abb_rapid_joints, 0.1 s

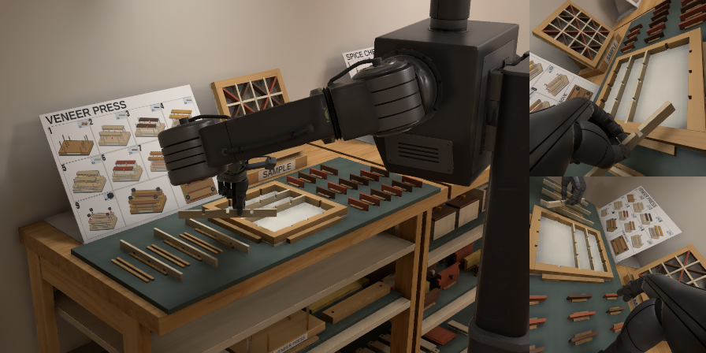R joints -38 62 38 118 83 -63 -24, 379 -413 163, 0 0 -100, 87 50 0, 81, tips 13 -11 103, 20 89 104, 5 90 105, -9 33 56, -18 32 50. L joints 72 30 -97 101 57 -44 24, 476 -8 84, -3 2 -100, -54 84 4, 2, tips 12 -33 105, 17 -47 105, 3 -47 104, -8 -34 56, -18 -33 50. Torso joints 831. Base. Camera -320 1216 705, 48 -80 -35, -86 -51 0
T_ROB_R: MoveAbsJ [-38.3,61.6,38.3,117.9,83.0,-62.5,-23.8], vmax, fine, tool0;
T_ROB_R: g_MoveTo 80.6;
T_ROB_R: Set_thumb [12.7,-10.6,103.2];
T_ROB_R: Set_index [19.7,89.0,104.3];
T_ROB_R: Set_middle [5.5,89.6,105.3];
T_ROB_R: Set_ring [-8.5,33.4,55.6];
T_ROB_R: Set_little [-17.9,32.4,50.1];
T_ROB_L: MoveAbsJ [71.6,30.4,-97.5,101.4,57.2,-44.0,24.4], vmax, fine, tool0;
T_ROB_L: g_MoveTo 2.0;
T_ROB_L: Set_thumb [12.2,-32.6,104.7];
T_ROB_L: Set_index [17.4,-47.3,105.2];
T_ROB_L: Set_middle [3.3,-46.9,104.2];
T_ROB_L: Set_ring [-8.3,-34.2,55.6];
T_ROB_L: Set_little [-18.1,-33.2,49.7];
Set_torso [830.9];
Set_base [0.0,0.0,0.0];

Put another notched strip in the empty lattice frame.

T_ROB_R: MoveAbsJ [-38.3,61.5,38.4,117.9,83.1,-62.5,-23.9], vmax, fine, tool0;
T_ROB_R: Set_thumb [12.5,-10.3,103.3];
T_ROB_R: Set_index [19.2,89.0,104.3];
T_ROB_R: Set_ring [-8.6,33.6,56.1];
T_ROB_R: Set_little [-17.4,32.4,50.2];
T_ROB_L: MoveAbsJ [67.2,21.5,-94.3,102.5,41.4,-55.9,47.2], vmax, fine, tool0;
T_ROB_L: g_MoveTo 0.0;
T_ROB_L: Set_thumb [12.7,-41.2,101.8];
T_ROB_L: Set_index [17.6,-43.6,104.1];
T_ROB_L: Set_middle [3.7,-43.9,102.8];
T_ROB_L: Set_ring [-8.3,-34.3,55.2];
T_ROB_L: Set_little [-18.0,-33.2,49.6];
Set_base [0.0,-0.1,0.0];
